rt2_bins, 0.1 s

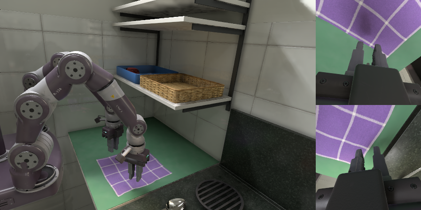R 383 -284 897, 0 -1 -100, 60 -80 0, 21. L 377 -50 897, -1 1 -100, -91 -41 1, 21. Base. Camera 100 -836 1415, 53 79 -33, 84 -54 6

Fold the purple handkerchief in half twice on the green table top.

0 134 128 129 128 128 157 184 135 128 130 128 128 116 184 128 128 128
